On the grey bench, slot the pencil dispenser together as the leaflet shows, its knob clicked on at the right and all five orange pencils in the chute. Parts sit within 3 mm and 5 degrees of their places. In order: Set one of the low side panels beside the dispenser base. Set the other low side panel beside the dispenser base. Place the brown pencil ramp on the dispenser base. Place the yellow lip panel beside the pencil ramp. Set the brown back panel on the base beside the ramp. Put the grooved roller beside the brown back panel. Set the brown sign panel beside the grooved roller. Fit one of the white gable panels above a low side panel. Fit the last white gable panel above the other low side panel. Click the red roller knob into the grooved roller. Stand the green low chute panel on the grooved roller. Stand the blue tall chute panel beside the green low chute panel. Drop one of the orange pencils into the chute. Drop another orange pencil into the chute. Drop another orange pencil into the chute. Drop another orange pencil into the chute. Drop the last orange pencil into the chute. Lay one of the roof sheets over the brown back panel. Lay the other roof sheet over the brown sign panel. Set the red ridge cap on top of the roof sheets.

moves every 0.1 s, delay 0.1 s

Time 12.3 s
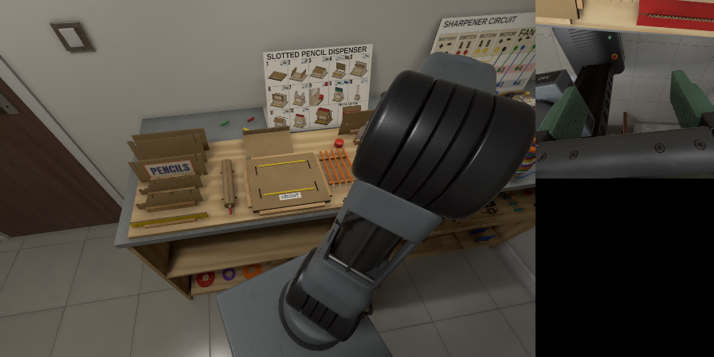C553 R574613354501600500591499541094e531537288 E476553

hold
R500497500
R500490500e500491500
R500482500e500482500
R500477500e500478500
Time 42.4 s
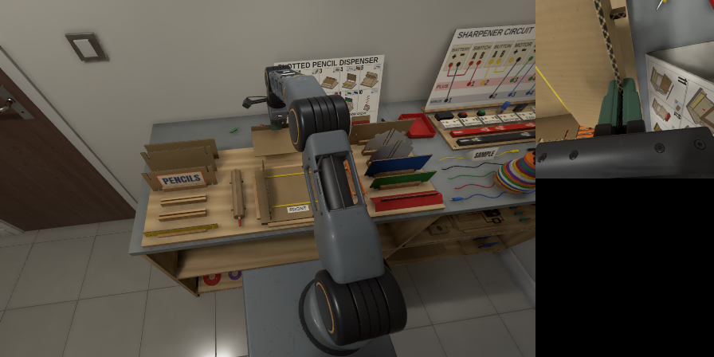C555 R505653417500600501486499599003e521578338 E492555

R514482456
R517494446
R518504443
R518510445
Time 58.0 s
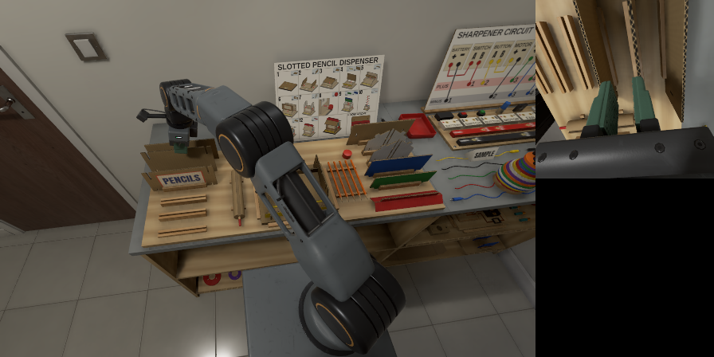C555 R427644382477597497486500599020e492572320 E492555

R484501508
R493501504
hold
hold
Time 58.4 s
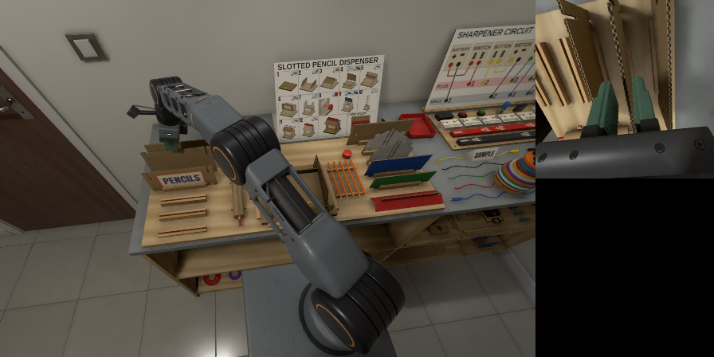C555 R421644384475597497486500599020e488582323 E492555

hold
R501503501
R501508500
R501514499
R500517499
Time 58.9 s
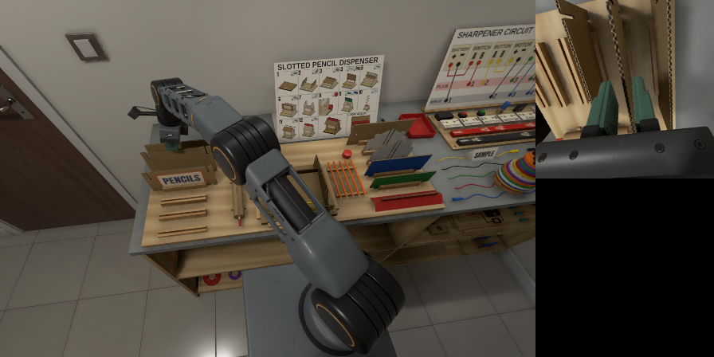C555 R421646384475597497486499599020e488583323 E492555

R500519500
R500518500501500500480
R501513500
R500507500
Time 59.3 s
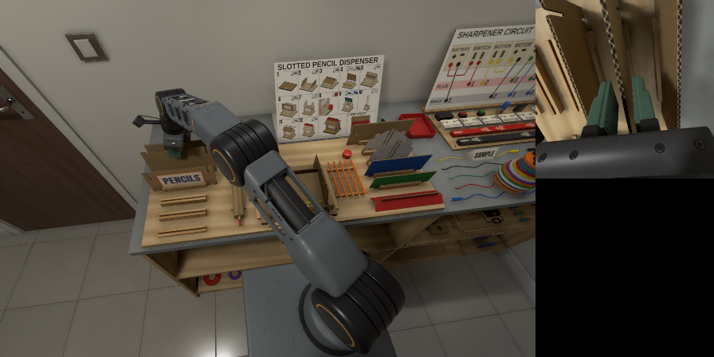C555 R421654384475597497486499599020e487585324 E492555

R500503500
R500501500
hold
hold
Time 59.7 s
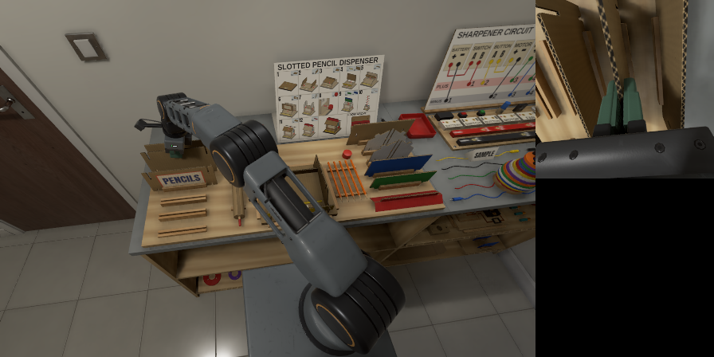C555 R421656384475597498486499599004e487586324 E492555

hold
hold
R500496500
R500490500
R500480500
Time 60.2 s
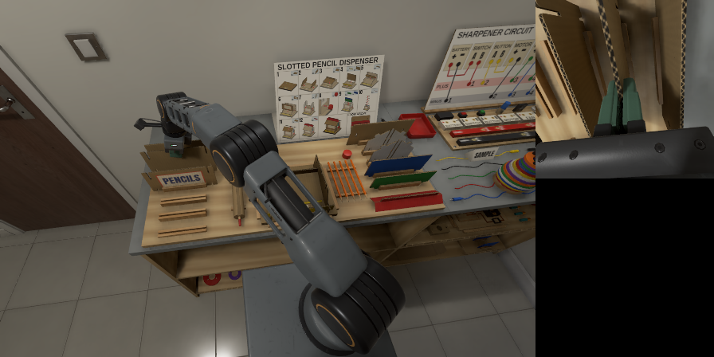C555 R421655384475597498486499599003e487585324 E492555

R501471500
R505463500
R511462500
R522468499
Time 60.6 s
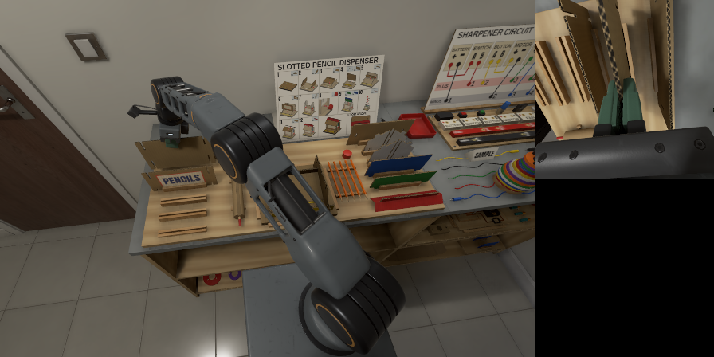C555 R422641384474597498486498599003e489580323 E492555

R535477499
R548487499
R555495499
R557499498
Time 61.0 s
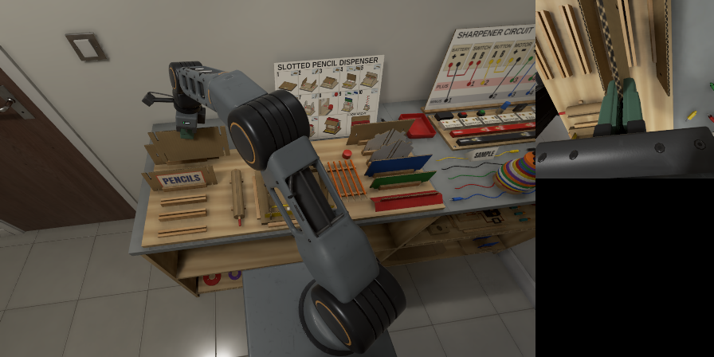C555 R439633384474597498486498599003e498566319 E492555

R558499498
R558499498
R558499499
R558499499
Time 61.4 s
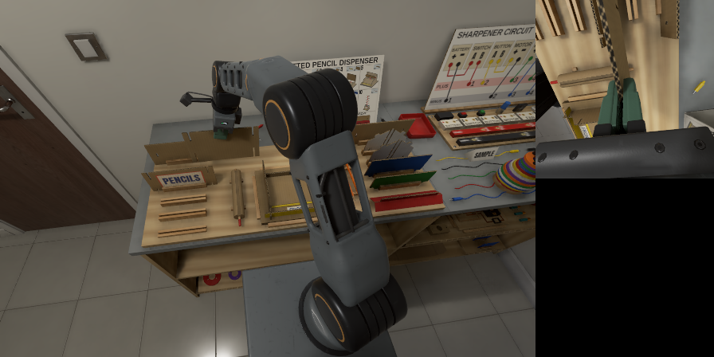C555 R464633383474597498486498599003e511555315 E492555

R559499499
R559499499
R558499499
R557500499
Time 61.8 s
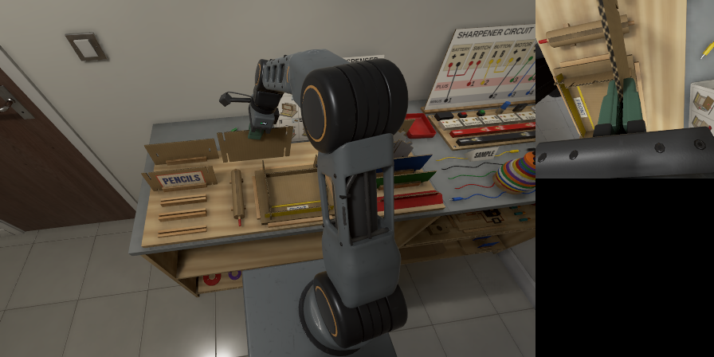C555 R490632383474597498486499599003e522549311 E492555

R556500499
R547502499
R536504499
R521506500
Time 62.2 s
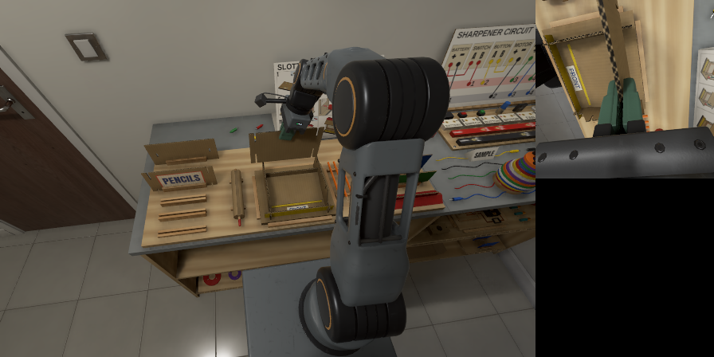C555 R511633382474597498486499599003e530546309 E492555

R510505500
R503503500
hold
hold
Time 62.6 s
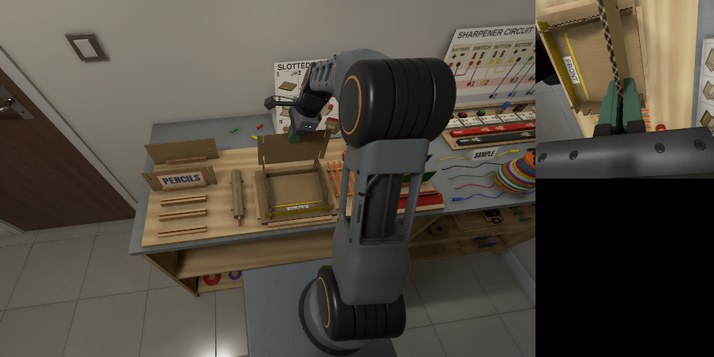C555 R516635382475597497486499599003e533547310 E492555

hold
R500500501
R500502501
R501504500
R500505500
R500505500
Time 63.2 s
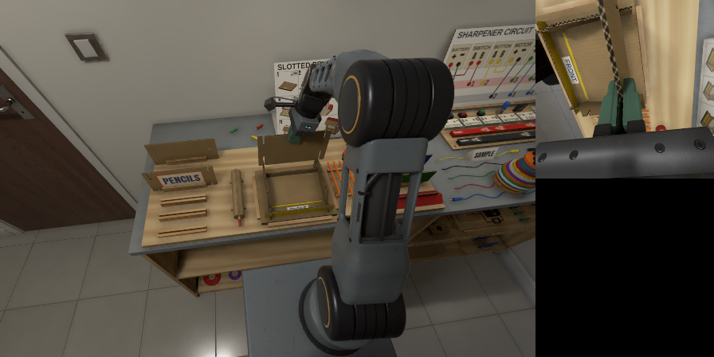C555 R516636382475597497486499599003e533547310 E492555

R500506500
R500506500
R500506500
R500506500
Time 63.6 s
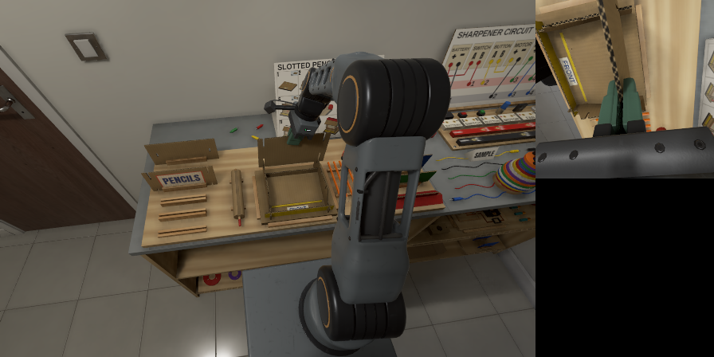C555 R516638382475597498486499599003e532548311 E492555

R500505500
R500505500
R500505500
R500506500
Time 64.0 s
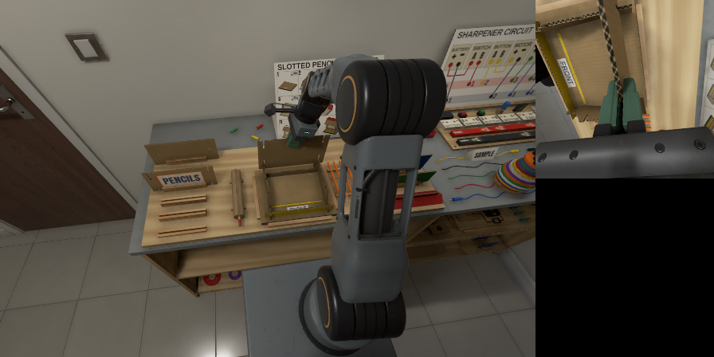C555 R516641382475597497486499599003e532548312 E492555

R500506499
R500505499
R500505500
R500506501
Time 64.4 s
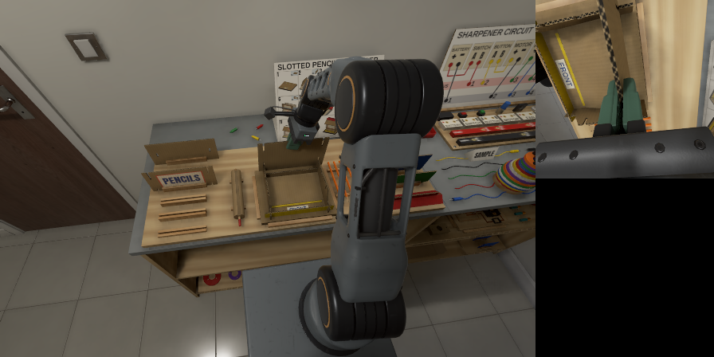C555 R516643382475597497486499599003e532549313 E492555

R500506500
R500505500
R500505500
R500505500
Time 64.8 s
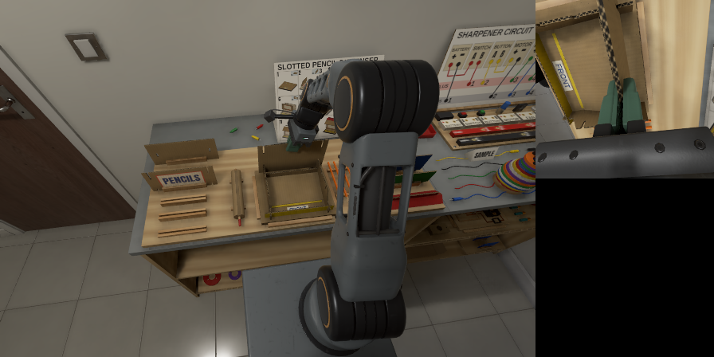C555 R516646382475597497486499599003e532550315 E492555

R500506500
R500506500
R500505500
R500505500
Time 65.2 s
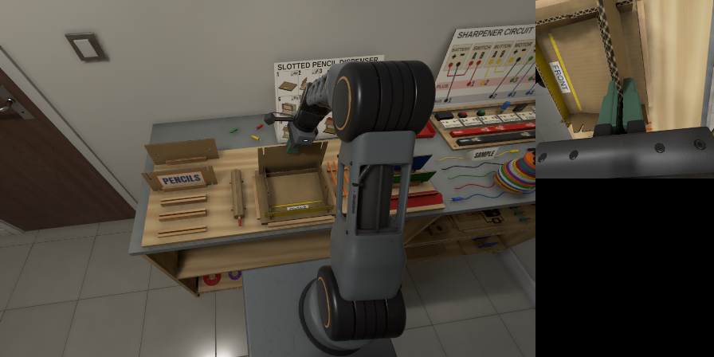C555 R516648382475597497485499599003e532551316 E492555

R500505500
R500506500
R500506500
R500505500
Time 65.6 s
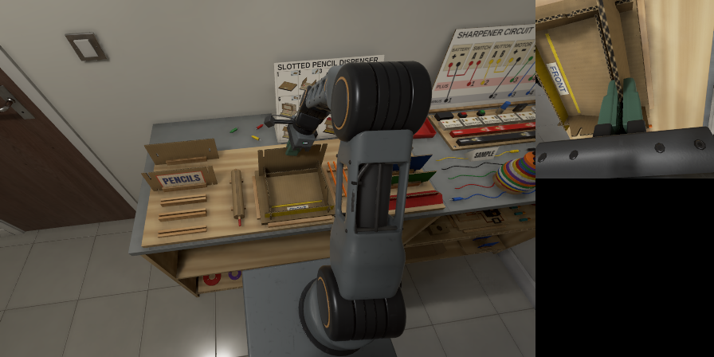C555 R516651382475597497486499599003e532552317 E492555

R500504499
R500503499
R500502500499500500500
hold
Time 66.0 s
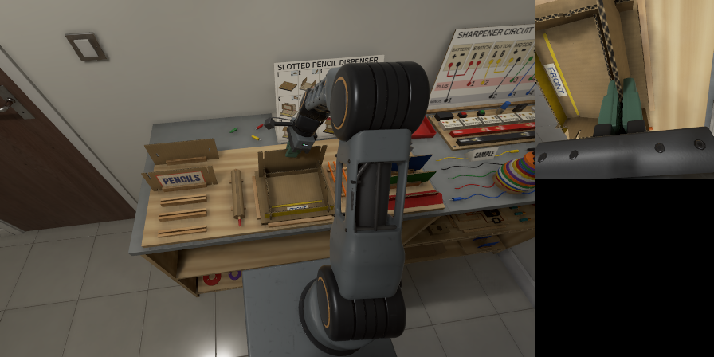C555 R516652382475597497485499599003e532552318 E492555

hold
hold
R500500500
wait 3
R500500500500500500511
hold
hold
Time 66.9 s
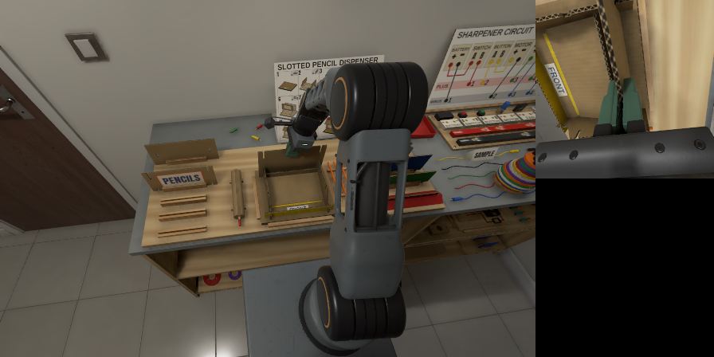C555 R516652382475597497485499599003e532553318 E492555

hold
hold
hold
R500498500
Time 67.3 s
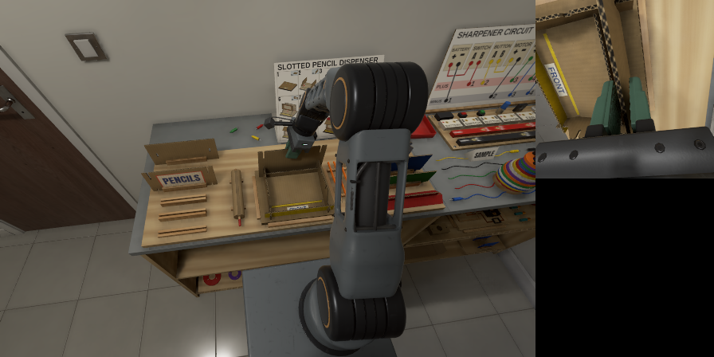C555 R516652382475597497485499599014e532553318 E492555

R500495500
R500489499
R498481498500502499500
R492476496500506498540
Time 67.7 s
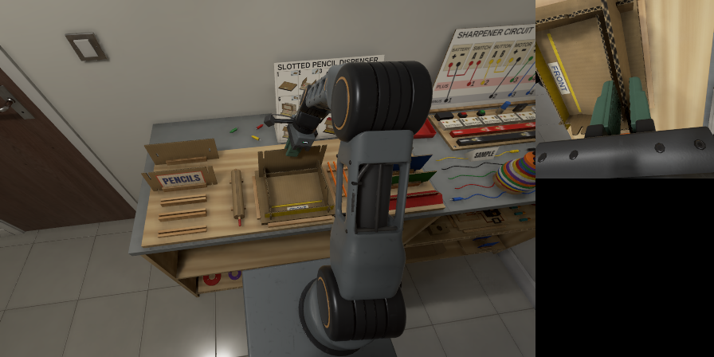C555 R515649382475597497486499599014e532551317 E492555

R483474493500512497540
R474476489500519496540
R466482485500525495540
R460487482499528494540
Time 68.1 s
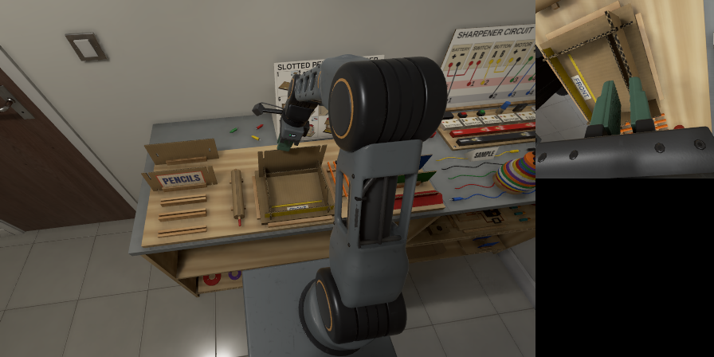C555 R507638378480598502508499600017e529546308 E492555

R458493482499530494535
R459501482500531494500
R463511483500531494500
R468521485499531494500
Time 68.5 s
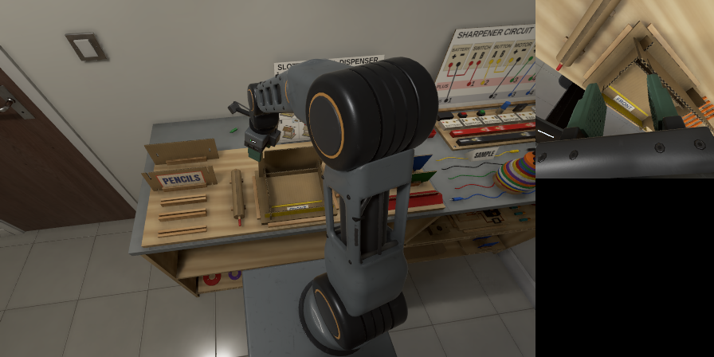C555 R489637370492599509551496586053e522543301 E492555

R475532488499531494500
R480540490500531494500
R482544491500531494500
R484544492500529494500
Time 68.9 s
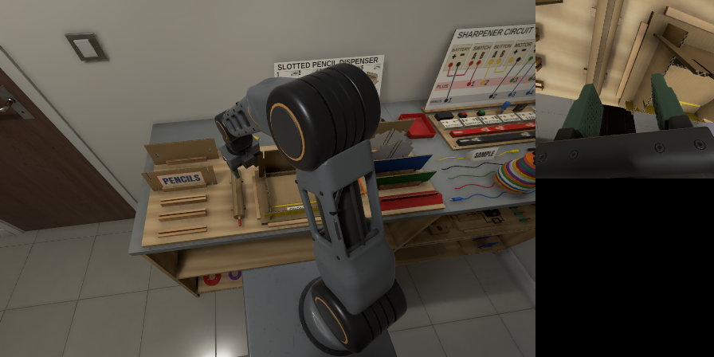C555 R478652365506599509584490554056e512548305 E492555

R486541492500527495500
R488534493500523496500
R491524495500517497500
R495514497500510498500
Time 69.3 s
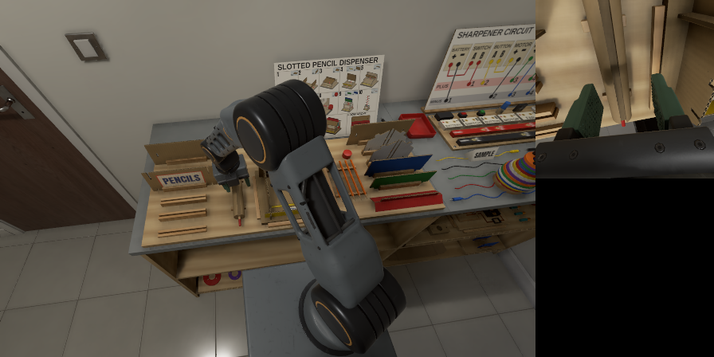C555 R472668362516599505597483520056e501558313 E492555

hold
R500501500
hold
hold
R500505500
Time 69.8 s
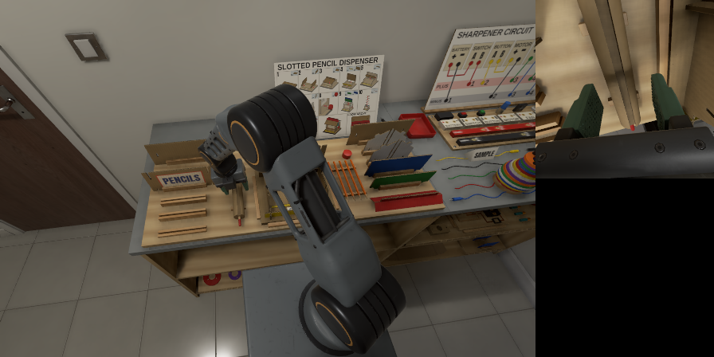C555 R472671362517598504597482514056e499561314 E492555

R500511500
R500518500
R500522500500500500460
R500519500500500500460
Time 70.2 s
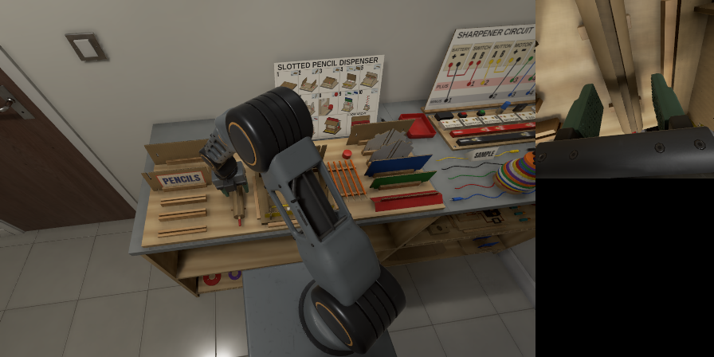C555 R471675362517598504597482514056e498563316 E492555

R500512500500500500460
R500505500500500500460
R500501500500500500460
R500500500500500500464
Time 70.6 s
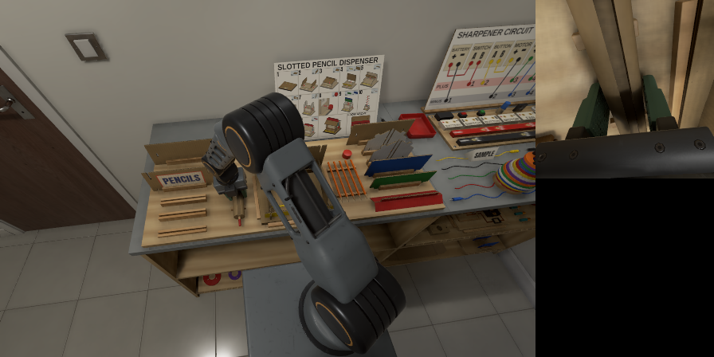C555 R471681362518598504597482514036e496567318 E492555

hold
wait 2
R500496500
R501490500500499500500
R502480501500494500500
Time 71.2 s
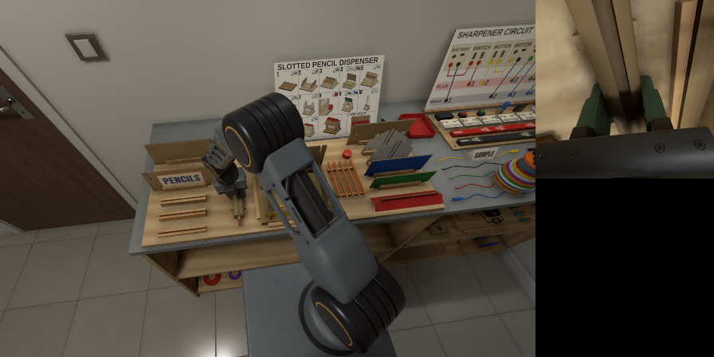C555 R471680362518598504597482514035e496567318 E492555

R504472501500489500500
R506465501501482499500
R509461502502476499500
R513464503501473499500
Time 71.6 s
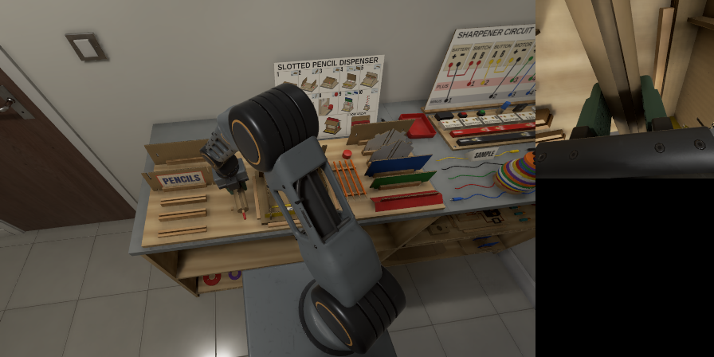C555 R473669362517598507593482530035e500559313 E492555

R517469504501472498500
R525478505502471498500
R532487505502470498500
R537494506501470498500
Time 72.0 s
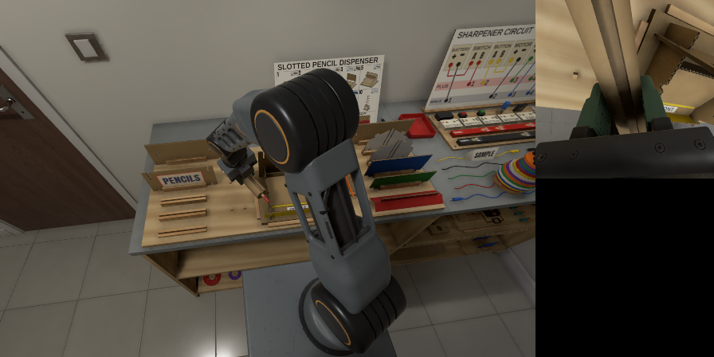C555 R481656364514598517572478566035e509549306 E492555

R540498507501471499500
R542501507502471499500
R542502506502471498500
R541503506502471498500
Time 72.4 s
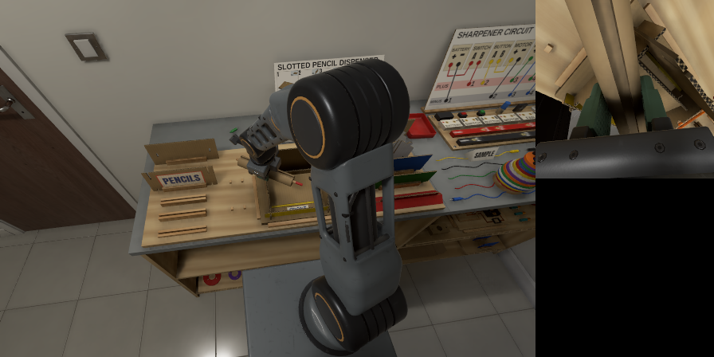C555 R498654366507597524536476590035e519545303 E492555

R539505506502471498500
R533508505501476498500
R525509504501482499500
R516508502501488499500
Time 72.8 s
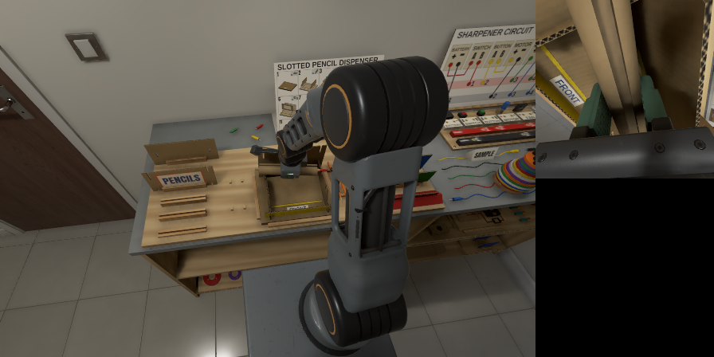C555 R514657369499596527497473596035e527544304 E492555

R508506501500494499500
hold
hold
R500500500
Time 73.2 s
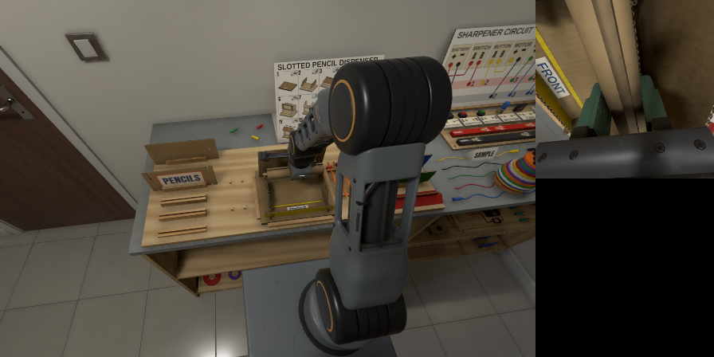C555 R519660370497596527486473595035e529545306 E492555

hold
hold
R500502500
R500503499
R500504500
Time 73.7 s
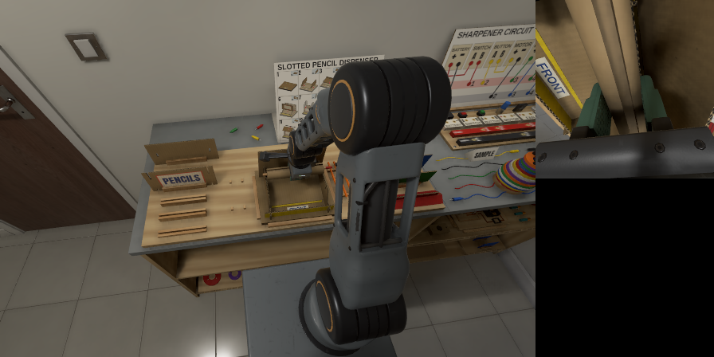C555 R519660370497596527486473595035e529545306 E492555

R500505500
R501505500
R501505500
R500504500
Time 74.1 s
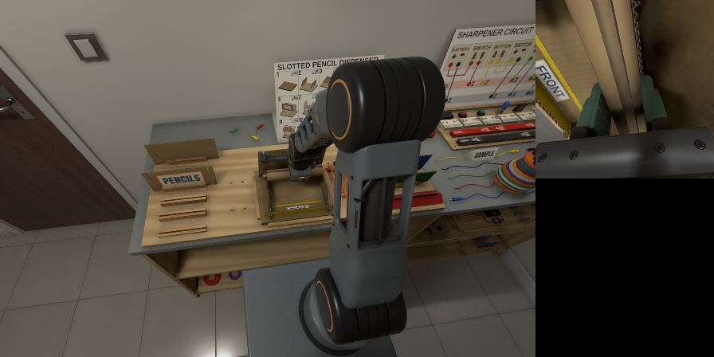C555 R519662370497596527486473595035e529546308 E492555

R500504500
R500505500
R500505500
R500505500
